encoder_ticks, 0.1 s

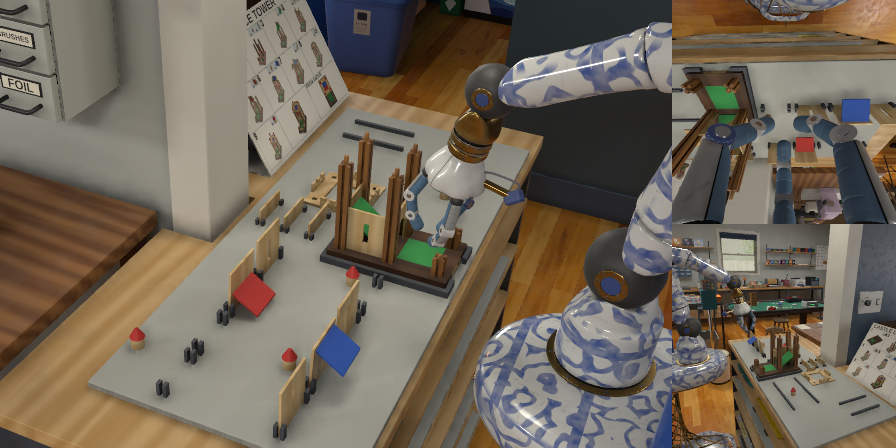R joints 12 -20 8 137 5 49 -67, 343 -10 206, 24 0 -97, 49 87 12, 26, tips 0 -21 146, 18 10 146, -19 11 146. Torso joints 529. Base. Camera 36 1105 991, 32 -76 -57, -91 -41 4
2184,1823,2133,3609,2102,2605,1284,26,0,-21,146,18,10,146,-19,11,146,529,0,0,2048

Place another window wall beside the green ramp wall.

2149,1852,2241,3592,2107,2622,1417,26,0,-21,146,19,10,146,-19,11,146,529,0,0,2048
